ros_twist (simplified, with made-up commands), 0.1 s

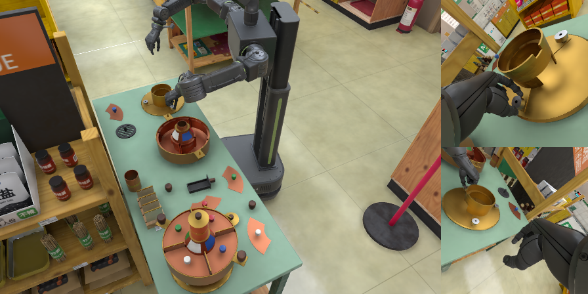R 505 -281 172, 0 0 -100, 69 72 0, 17, tips 13 19 104, 13 60 106, 6 36 62, -8 33 56, -18 33 50. L 450 30 32, 3 2 -100, -98 18 -2, 3, tips 0 -27 105, 25 -50 105, 6 -37 60, -8 -33 55, -18 -32 49. Base. Camera 453 1388 1170, -13 -66 -74, -98 18 1

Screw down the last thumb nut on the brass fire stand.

right_twist: {linear: {x: 0.000, y: 0.000, z: 0.000}, angular: {x: 0.00, y: 0.00, z: 0.00}}
right_gripper: {position: 0.017}
right_thumb: {thumb_x: 0.000, thumb_y: 0.000, thumb_z: 0.000}
right_index: {index_x: 0.000, index_y: 0.000, index_z: 0.000}
right_middle: {middle_x: 0.000, middle_y: 0.000, middle_z: 0.000}
right_ring: {ring_x: 0.000, ring_y: 0.000, ring_z: 0.000}
right_little: {little_x: 0.000, little_y: 0.000, little_z: 0.000}
left_twist: {linear: {x: 0.000, y: 0.000, z: 0.000}, angular: {x: 0.00, y: 0.00, z: 0.00}}
left_gripper: {position: 0.007}
left_thumb: {thumb_x: 0.013, thumb_y: 0.023, thumb_z: 0.001}
left_index: {index_x: -0.011, index_y: -0.018, index_z: 0.000}
left_middle: {middle_x: 0.000, middle_y: 0.000, middle_z: 0.000}
left_ring: {ring_x: 0.000, ring_y: 0.000, ring_z: 0.000}
left_little: {little_x: 0.000, little_y: 0.000, little_z: 0.000}
cmd_vel: {linear: {x: 0.000, y: 0.000}, angular: {z: 0.00}}
